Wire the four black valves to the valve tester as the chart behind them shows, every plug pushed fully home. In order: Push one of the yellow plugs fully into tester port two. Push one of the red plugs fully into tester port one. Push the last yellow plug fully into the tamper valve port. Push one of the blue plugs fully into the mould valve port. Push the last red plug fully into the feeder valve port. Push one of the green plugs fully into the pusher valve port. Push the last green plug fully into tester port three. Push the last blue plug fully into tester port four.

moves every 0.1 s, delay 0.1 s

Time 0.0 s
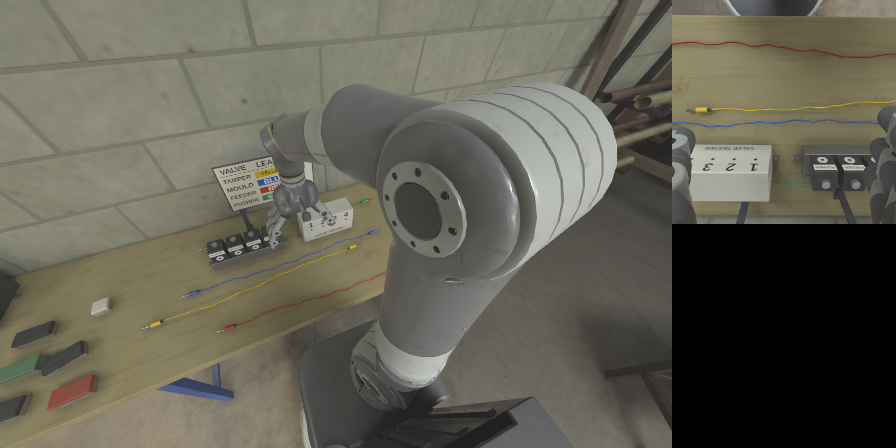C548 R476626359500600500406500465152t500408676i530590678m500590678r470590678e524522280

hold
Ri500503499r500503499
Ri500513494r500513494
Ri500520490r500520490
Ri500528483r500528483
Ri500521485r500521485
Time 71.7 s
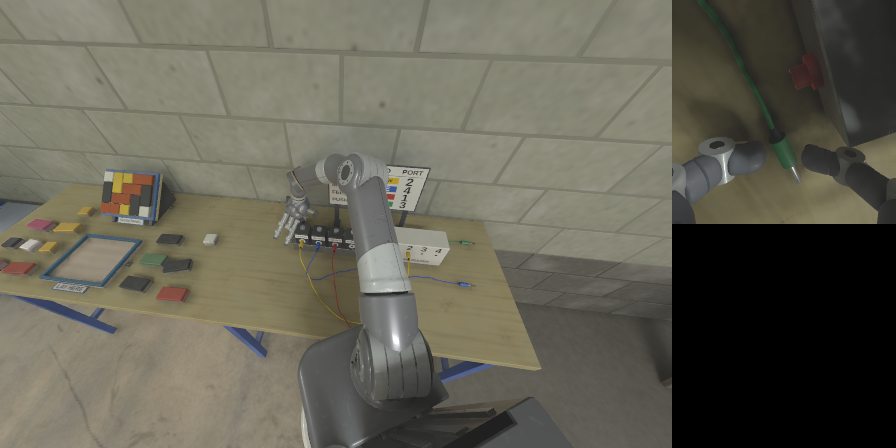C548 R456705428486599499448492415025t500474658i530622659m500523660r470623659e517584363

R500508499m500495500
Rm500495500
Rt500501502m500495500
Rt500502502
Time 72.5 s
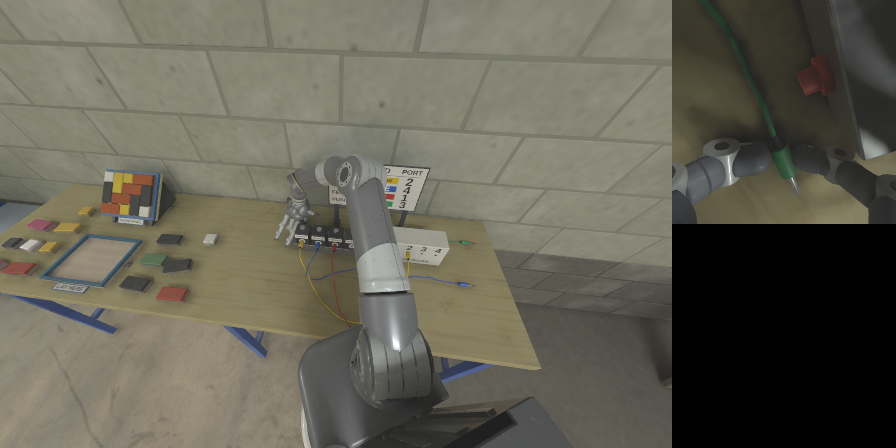C548 R456706429487599501448494415013t500478655i530621660m500514659r470621660e517585364

R499498497i500492506m500479487r500493505
R500491498t500515494i500493505m500478487r500495504
R500483500m500477487r500495503
R500479500t500515493i500498501m500476486r500494504
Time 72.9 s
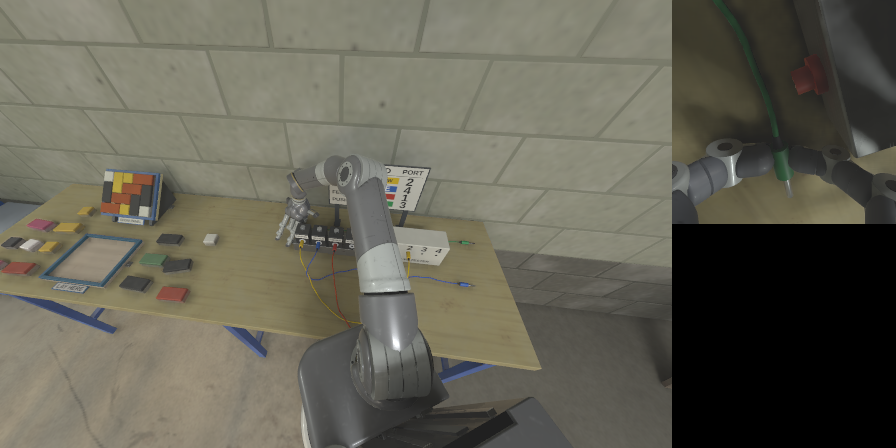C548 R456704428486599500448493415009t500481655i530609670m500513659r470612668e518582362

R500480500t500515493i500501499m500475485
R500488500m500474484r500494503
R500496500
Rt500515492m500474483r500496502
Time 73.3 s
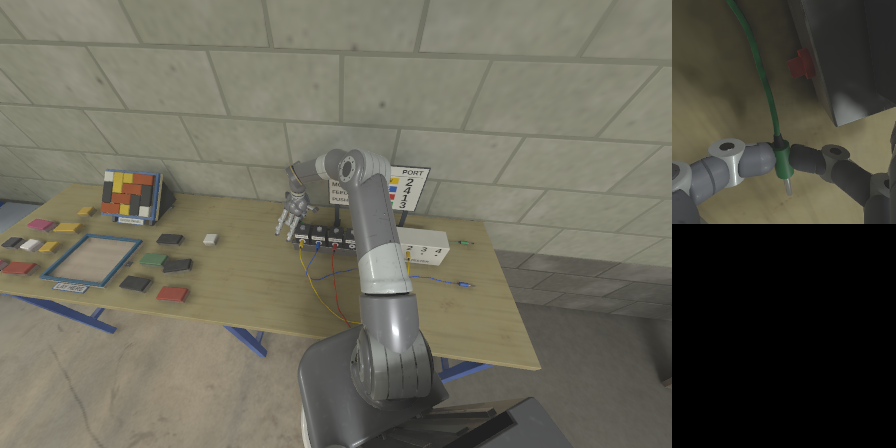C548 R456697428486599500448493415008t500481656i530603673m500513660r470604672e518579361

Ri500505497r500494503
hold
R500499500
R500492500r500496501
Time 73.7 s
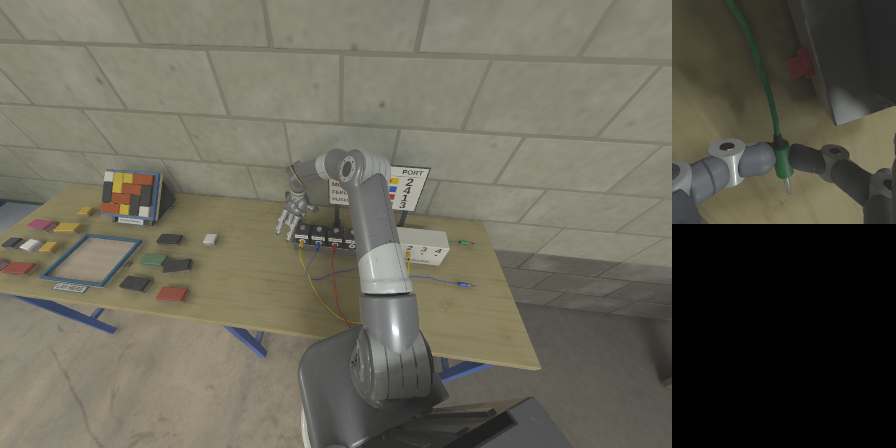C548 R456697428486599500448493415008t500481656i530607671m500513660r470598675e518579361

R498483500501500501500
R492472498501500502500
R484464495502500503500
R475461493504500505500
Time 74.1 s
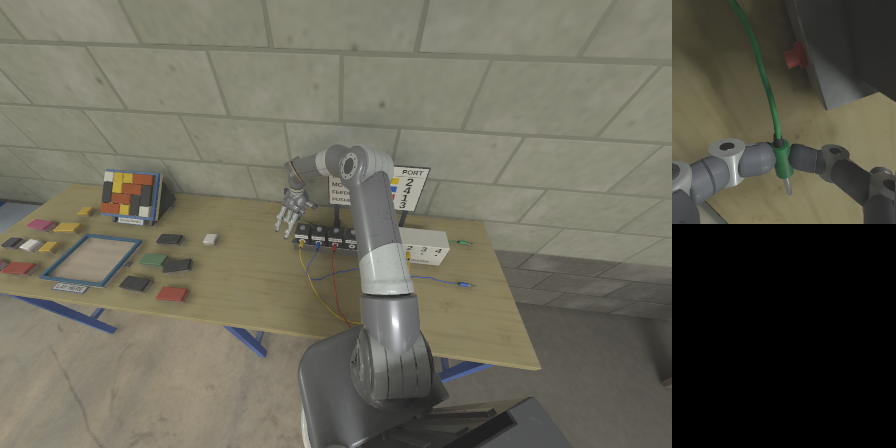C548 R453688428484599501448493415008t500481656i530608670m500513660r470595676e519572358

R469462491505500507500
R466463490505500508500
R465463491506500509500
R465463491506500509500
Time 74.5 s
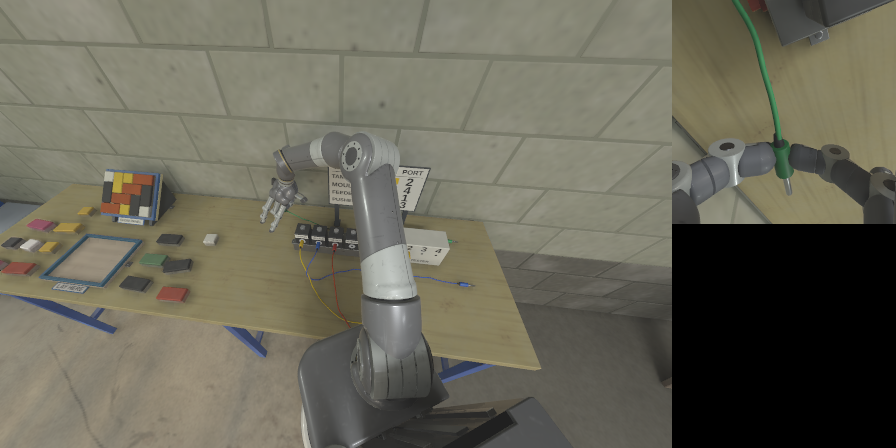C548 R439671424474596509449494414008t500481656i530608670m500513660r470595676e519562352

R465463490505500508500
R465463490505500508500
R465463491506500509500
R466462491505499509500
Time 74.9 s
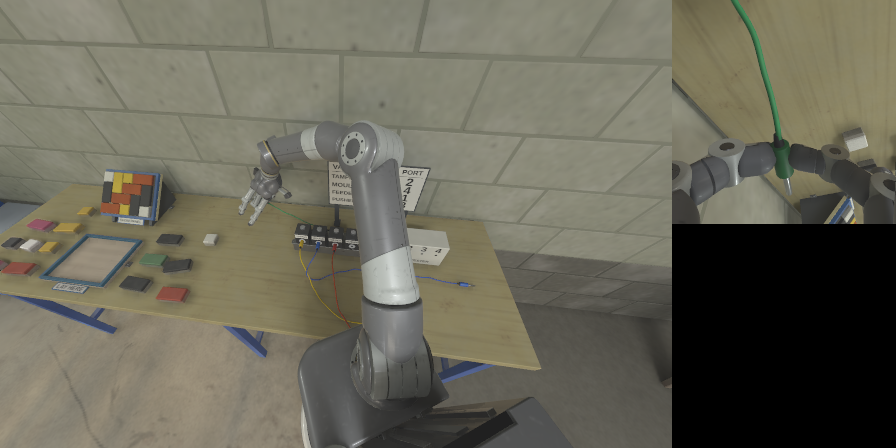C548 R424655420462591517449495414008t500481656i530608670m500513660r470595676e518555346

R467462491505499508500
R468462492505500508500
R468461492505500508500
R469460491505500508500
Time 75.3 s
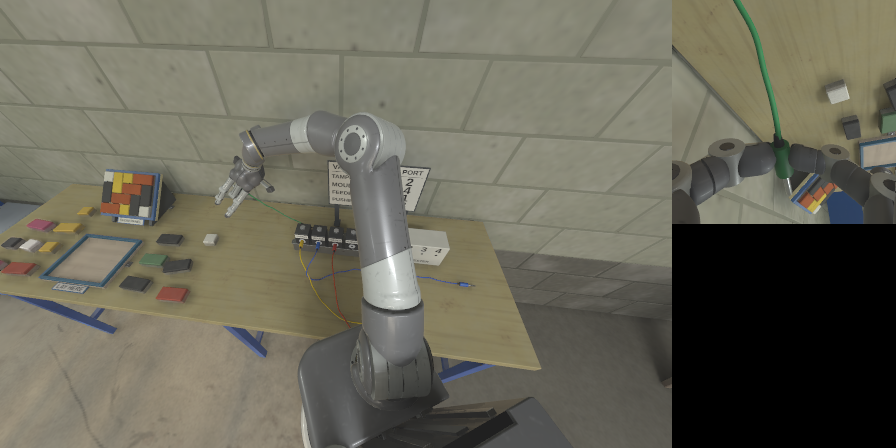C548 R409638416452584524450496413008t500481656i530608670m500513660r470595676e516550341

R469459492505500508500
R470459492505500507500
R471458492505499507500
R472458493505499507500
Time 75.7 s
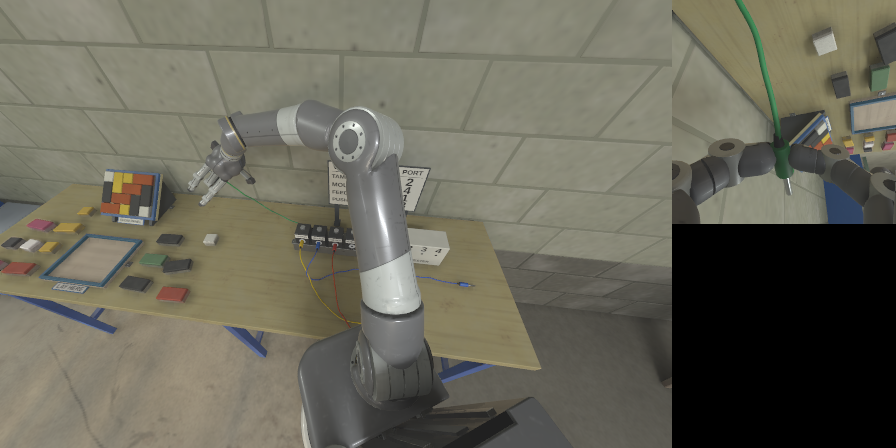C548 R395620413443577529451497413008t500481656i530608670m500513660r470595676e513546336

R473457493505500507500
R473457493504500507500
R473456493504500506500
R475455494504500506500
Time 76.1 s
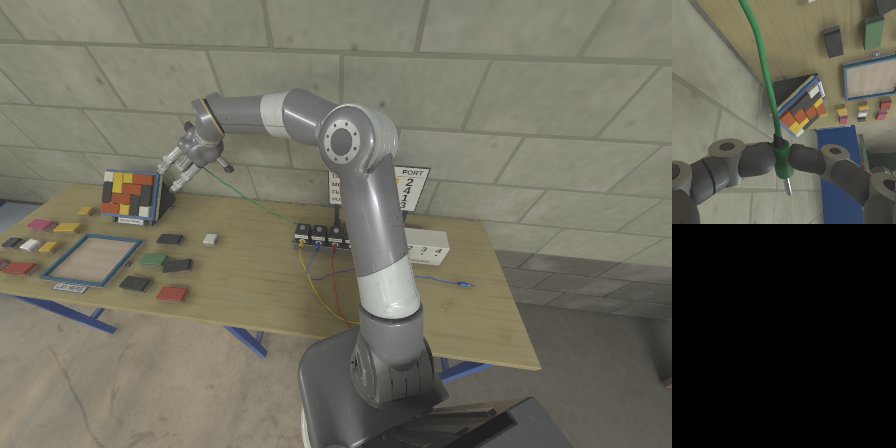C548 R383601410435568534451497413008t500481656i530608670m500513660r470595676e508543332

R475455493504500506500
R476456494504499506500
R476456494504499507500
R475456494504500507500
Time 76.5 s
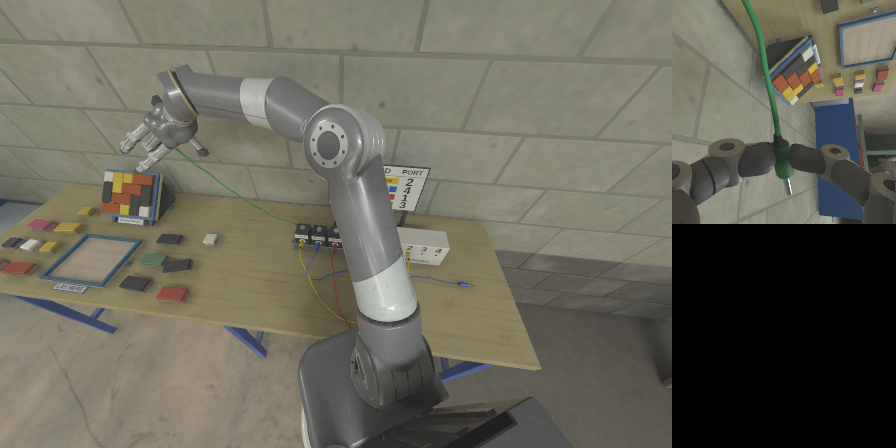C548 R371581407430560537452498412008t500481656i530608670m500513660r470595676e503543329

R475455493505500506500
R475455493505500506500
R475456494504500507500
R476457495504500506500
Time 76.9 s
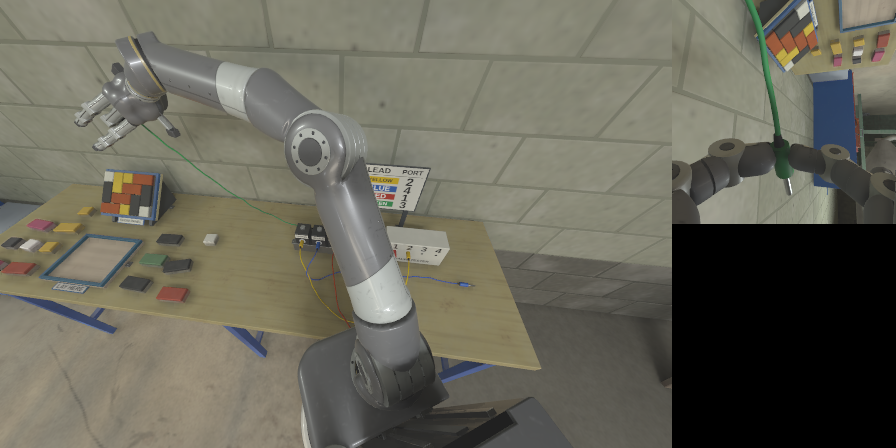C548 R360561404424551541452499412008t500481656i530608670m500513660r470595676e495545327

R477459494504499506500
R482469495503499505500
R489480498502500503500
R496490500
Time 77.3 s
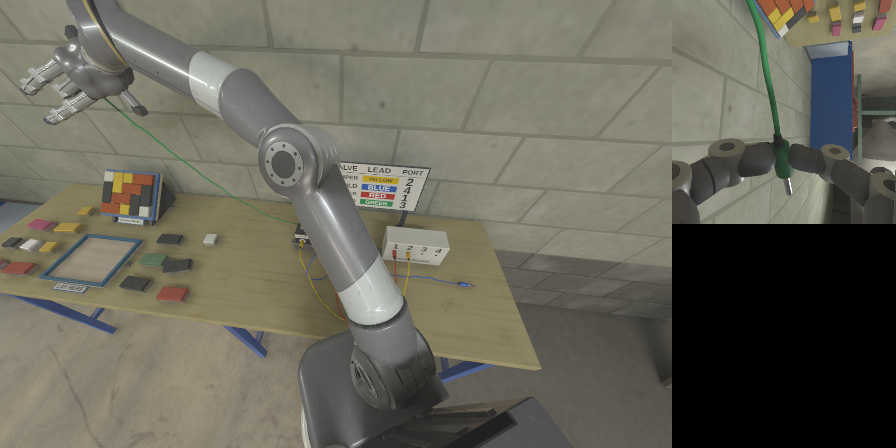C548 R351545402421544542453500412008t500481656i530608670m500513660r470595676e486549326

hold
R500499499500500501500
hold
hold
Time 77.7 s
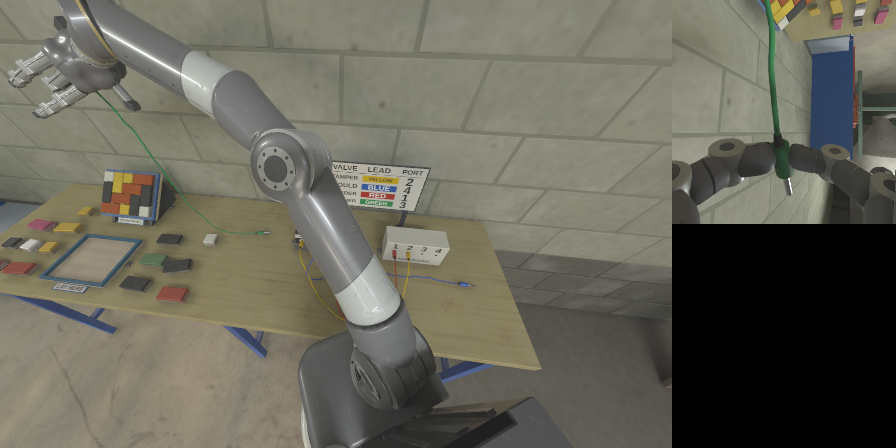C548 R350544402420543542453500412008t500481656i530608670m500513660r470595676e485549325

hold
R501500500
hold
hold
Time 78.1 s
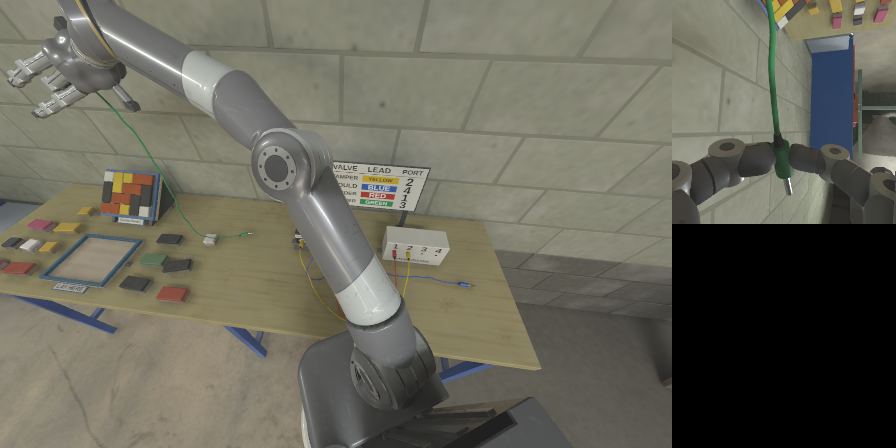C548 R351544402420543542453500412008t500481656i530608670m500513660r470595676e486548325

hold
hold
hold
hold
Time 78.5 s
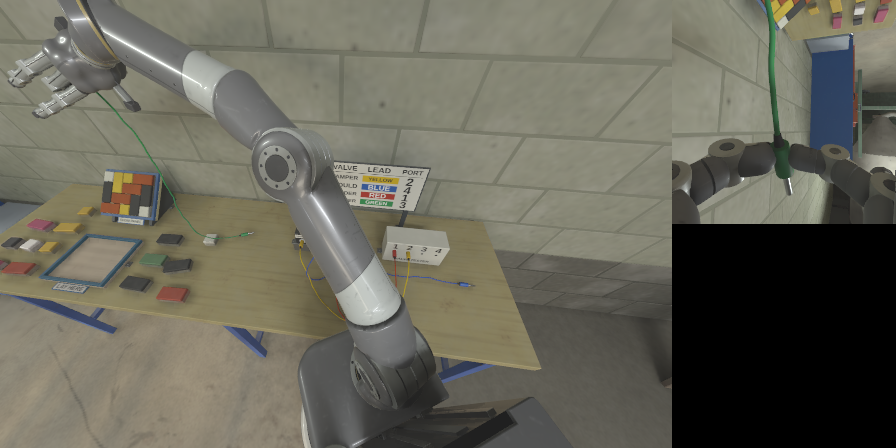C548 R351544402420543542453500412008t500481656i530608670m500513660r470595676e486548325

hold
hold
hold
hold
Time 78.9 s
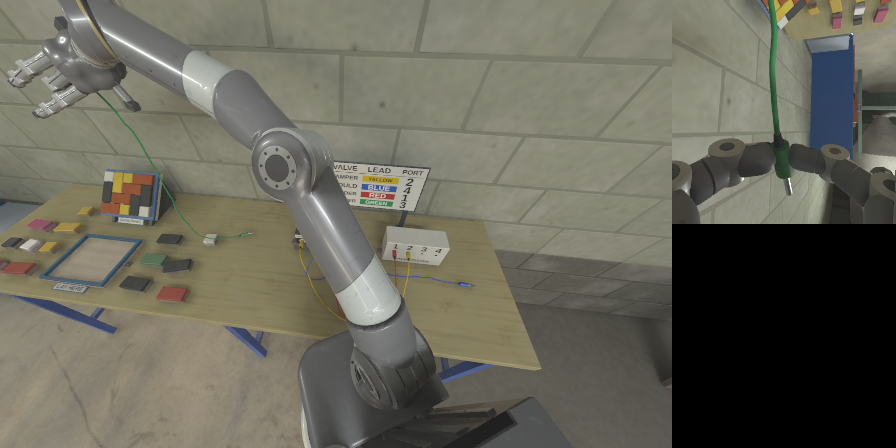C548 R351544402420543542453500412008t500481656i530608670m500513660r470595676e486548325

hold
hold
hold
hold
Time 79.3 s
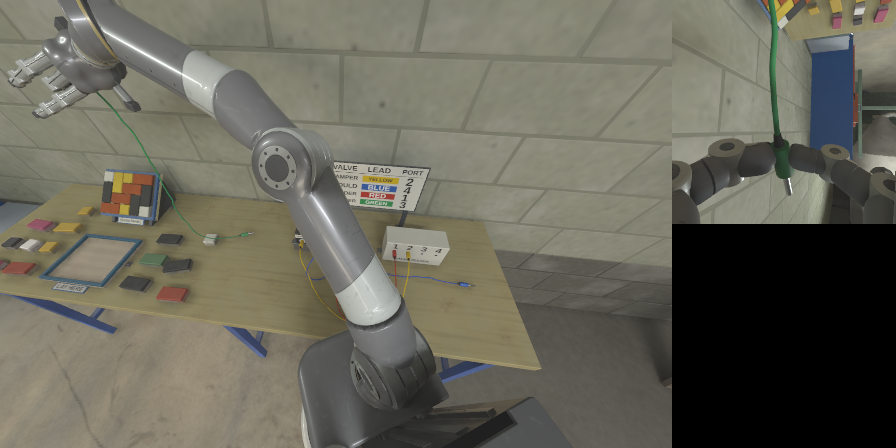C548 R351544402420543542453500412008t500481656i530608670m500513660r470595676e486548325

hold
Ri500505497m500474482r500502500
Ri500506496r500513493
Ri500506496r500516491
Ri500506496r500515491
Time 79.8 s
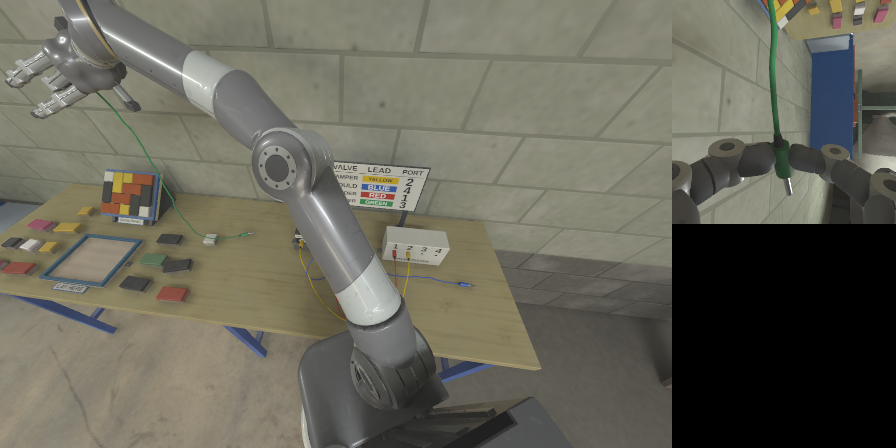C548 R351544402420543542453500412008t500481656i530613667m500513660r470605671e486548325

Ri500506495r500515490
Ri500506495r500513491
Ri500508493r500511491
Ri500509492r500507493
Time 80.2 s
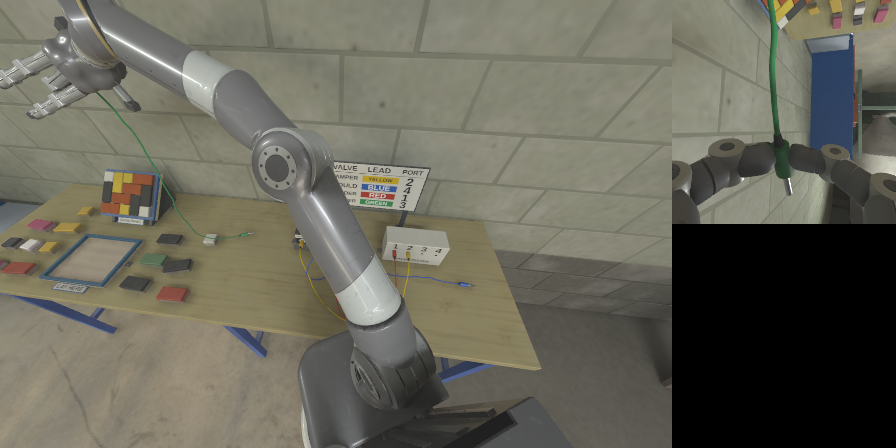C548 R351544402420543542453500412008t500481656i530619661m500513660r470622659e486548325

Rr500504496
hold
hold
R508501498499502499500
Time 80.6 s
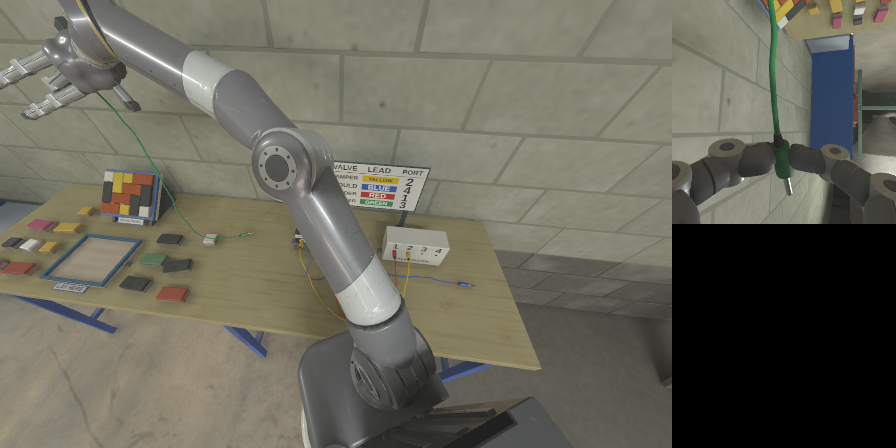C548 R351544402420543542453500412008t500481656i530626656m500513660r470626655e486548325

R517502495497505498500
R531503489494508497500
R542506486492510495500
R548508484490512494500
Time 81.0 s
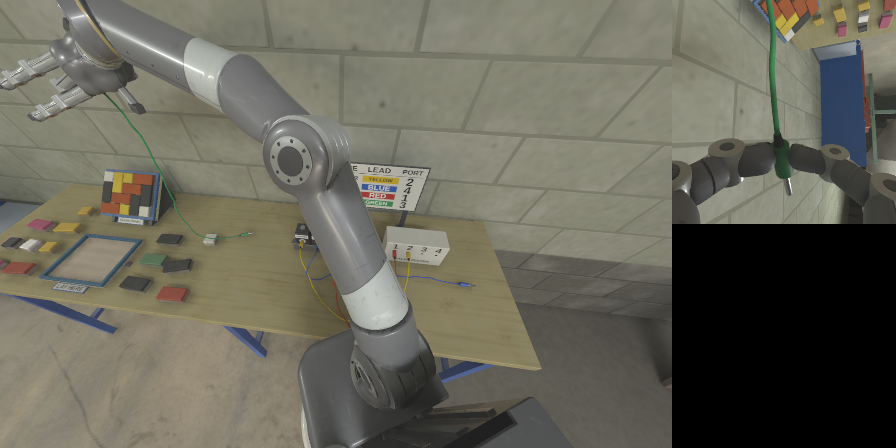C548 R363546398427549547444495418008t500481656i530626656m500513660r470626655e496539318

R549508484489512494500
R549508484489512495500
R550509484489512495500
R550510484488512495500
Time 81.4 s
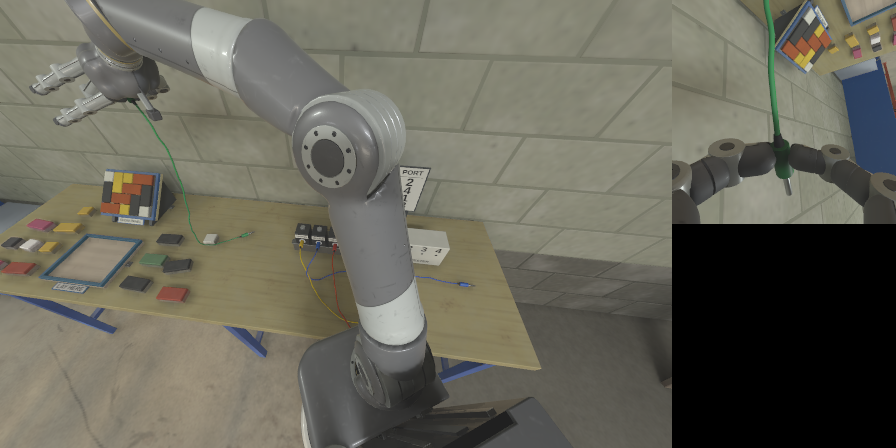C548 R385550391439561551429487431008t500481656i530626656m500513660r470626655e508529304

R549511484488512496500
R548513485489511497500
R548515486489510497500
R548518486488510497500
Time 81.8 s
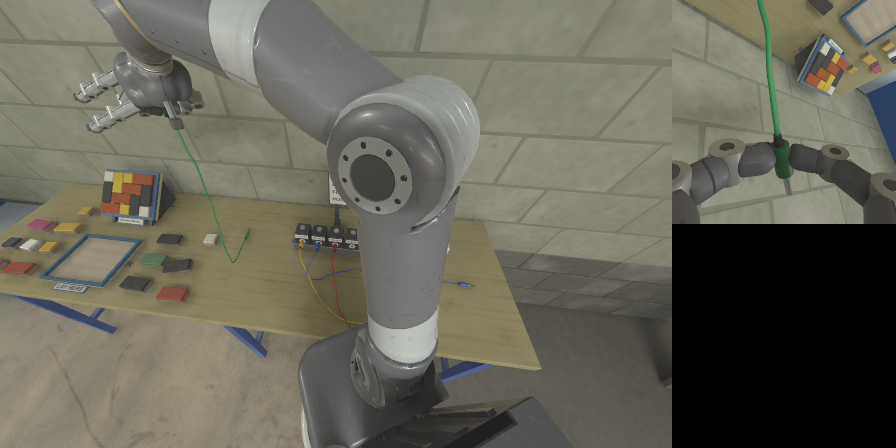C548 R407556385450571549418480446008t500481656i530626656m500513660r470626655e517523290

R547520487488510498500
R545522487489510498500
R545525487490510498500
R544528488490509499500
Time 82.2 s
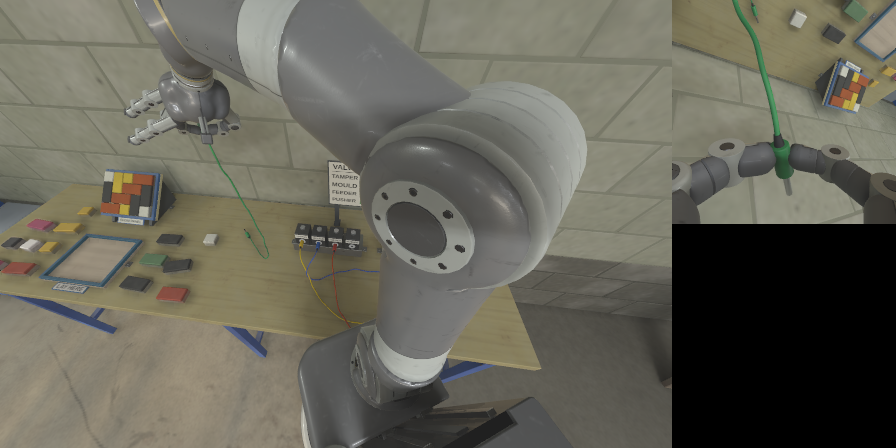C548 R427566379459579545411474463008t500481656i530626656m500513660r470626655e522522276

R542529489490508500500
R540531490490508500500
R539534491491508500500e501501479
R538536492492508500500
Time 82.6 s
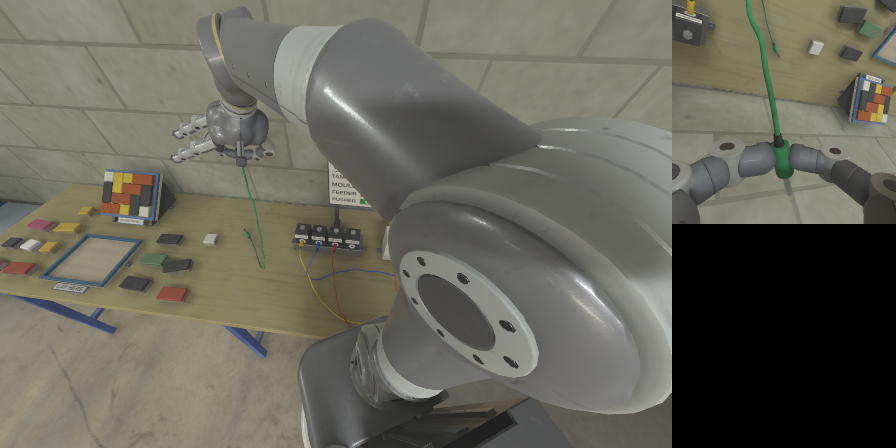C548 R445580374463584538407469478008t500481656i530626656m500513660r470626655e524522264

R537537492492507500500
R535538492492506500500
R534540493493506500500
R532541494494506500500
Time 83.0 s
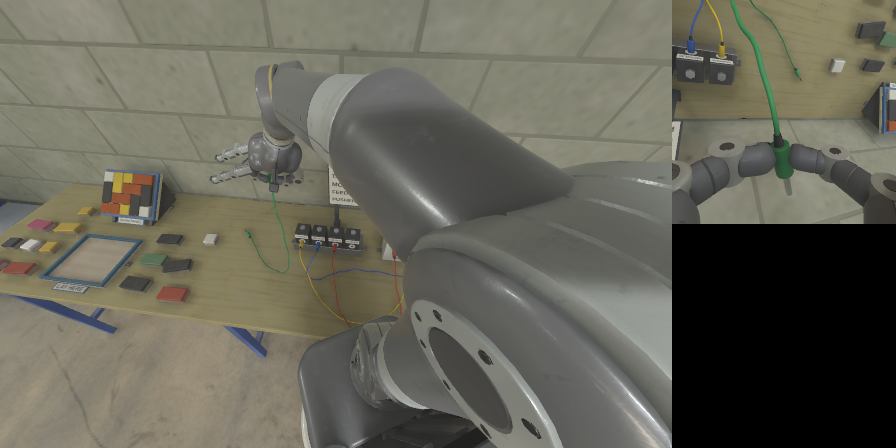C548 R461597371465588533406466491008t500481656i530626656m500513660r470626655e525522259

R532542494494506500500
R532542495493506501500
R533542494493506501500
R533542494494506501500
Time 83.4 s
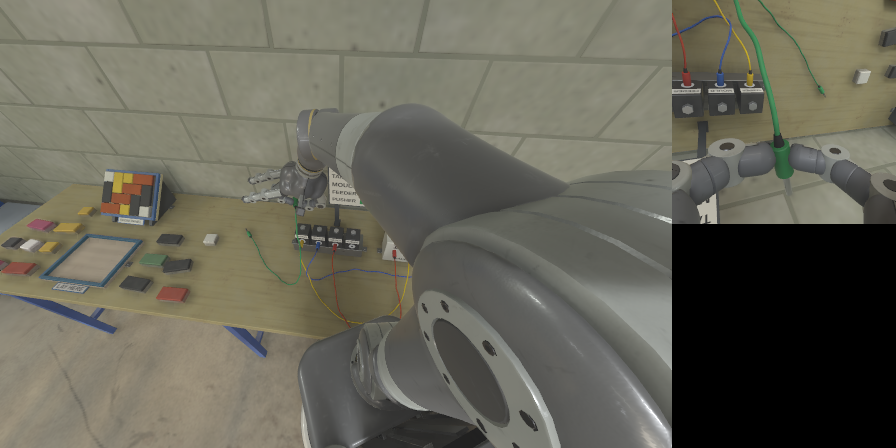C548 R475616368467590527407464503008t500481656i530626656m500513660r470626655e526522260

R532542494494506501500
R532542494494506501500
R532542494495506502500
R532542494495506502500
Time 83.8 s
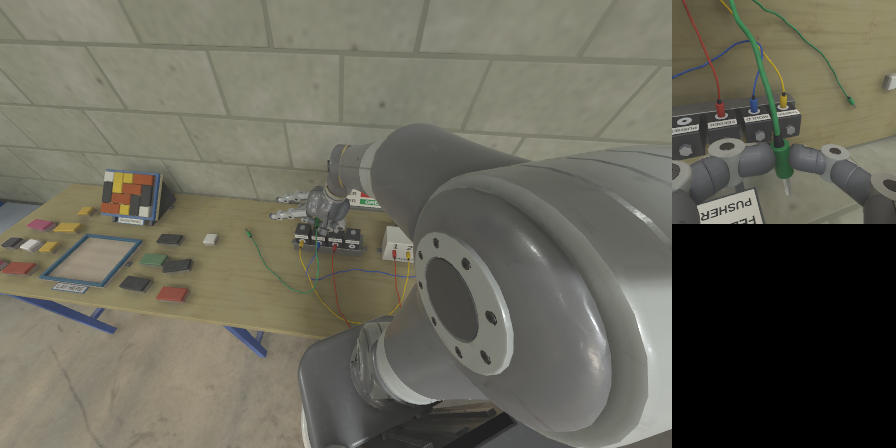C548 R489635365466591522409462515008t500481656i530626656m500513660r470626655e527522266

R532541494494506502500
R533542494494506502500
R532542494495506502500
R531543494496506503500
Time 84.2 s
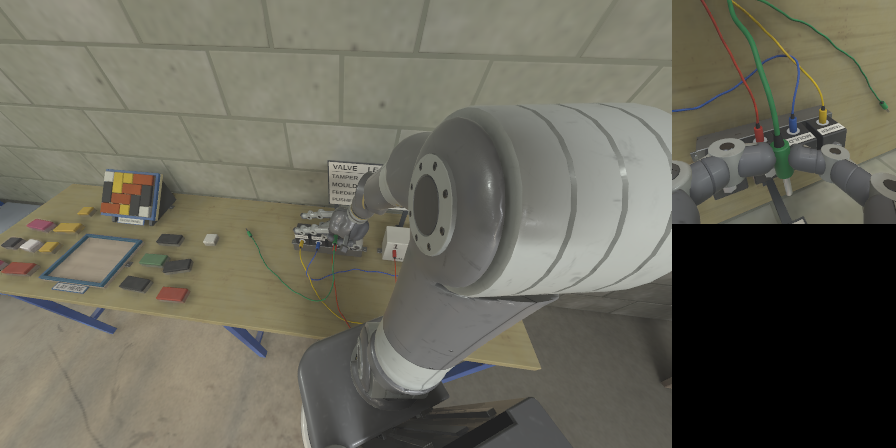C548 R503653362464592518412460526008t500481656i530626656m500513660r470626655e528522279

R529544496496505504500
R524546499498504506500
R518547503500503507500e522516559
R512546509502501508500e529523561
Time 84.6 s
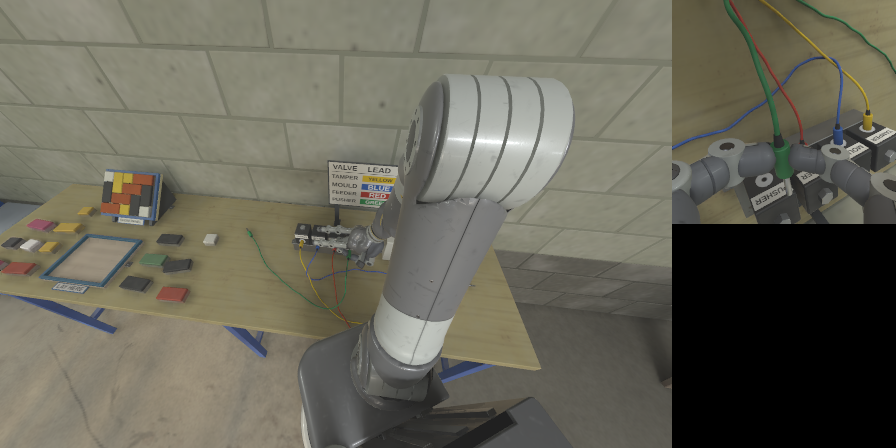C548 R514674362457589516418454533008t500481656i530626656m500513660r470626655e534526303

R507544515504500508500
R503533517503500505500
R501518515502500502500
R500507509
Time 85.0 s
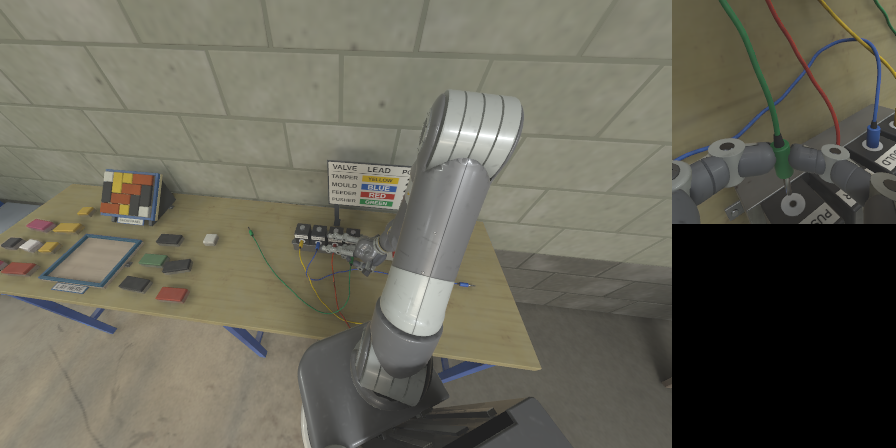C548 R515688368449584519422446531008t500481656i530626656m500513660r470626655e544537322

hold
hold
hold
hold
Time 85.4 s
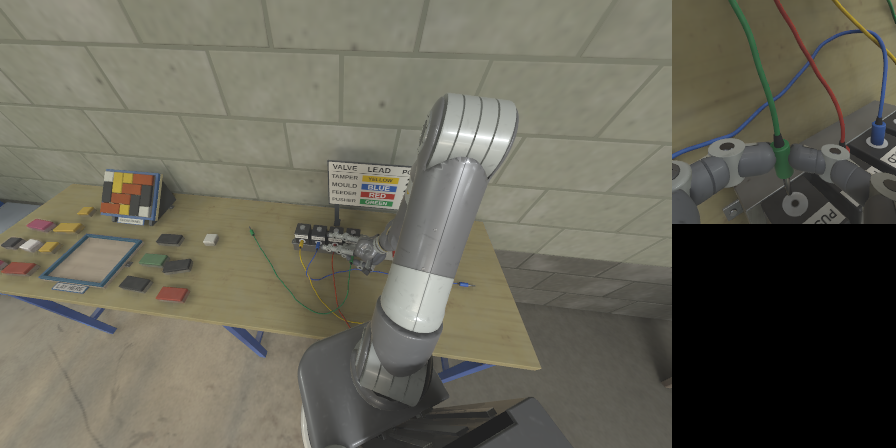C548 R516688369449584520422446531008t500481656i530626656m500513660r470626655e544537323

R499500506
R499500511501501500500
R499500512
R500500511
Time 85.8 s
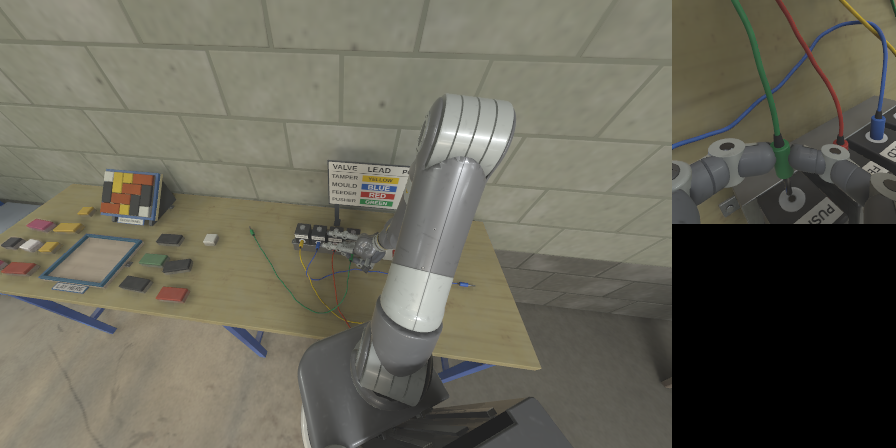C548 R515689373450584521422446531008t500481656i530626656m500513660r470626655e544538324

R501500511
R502500512
R502499514
R502499515
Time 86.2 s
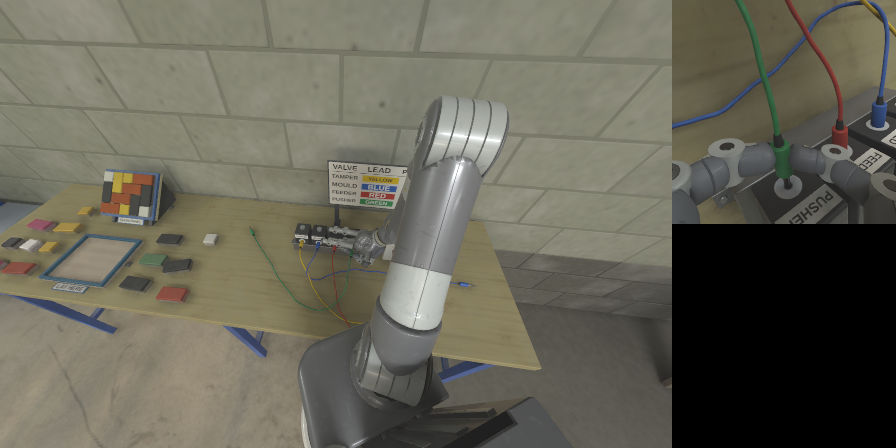C548 R516688378450584521422445531008t500481656i530626656m500513660r470626655e544539327

R503499517
R503499517
R503499515501500500500
R502500510
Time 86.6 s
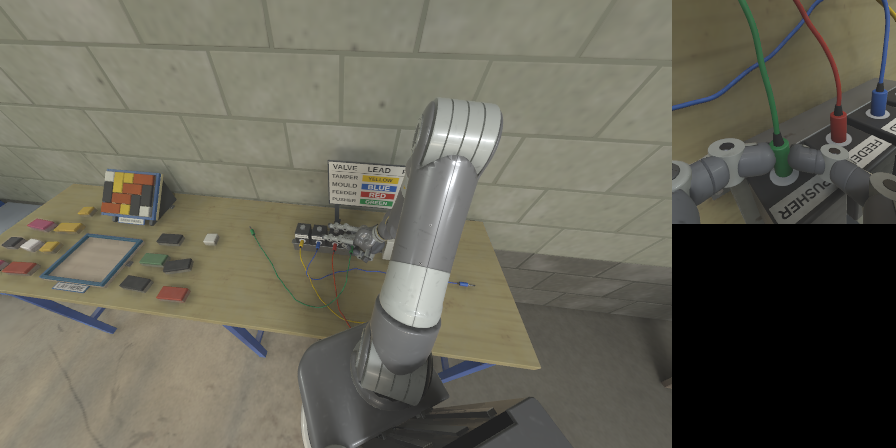C548 R516688382449584521422445531008t500481656i530626656m500512660r470626655e544540329

hold
hold
R501499503t500508496m500486492
R501499501t500500501m500499500
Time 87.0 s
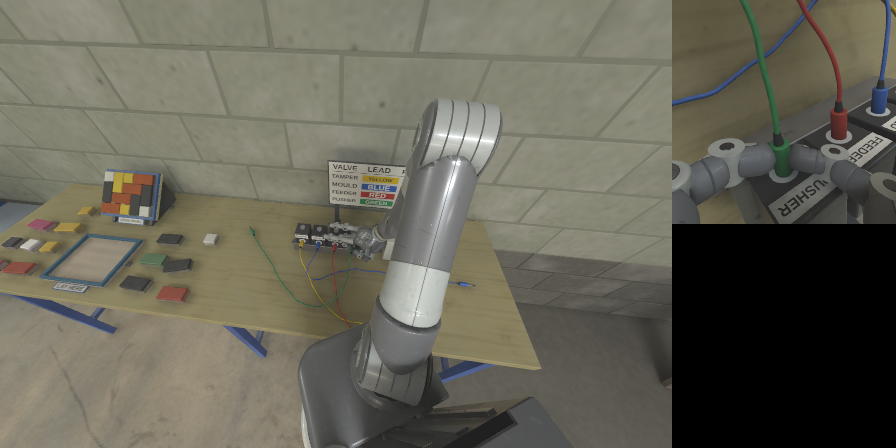C548 R516688382449584521422445531008t500481656i530626656m500513660r470626655e544540328

R501500501t500499500m500501500
Rt500497500m500502500
Rt500496499m500503499
R501499500t500492500m500510499
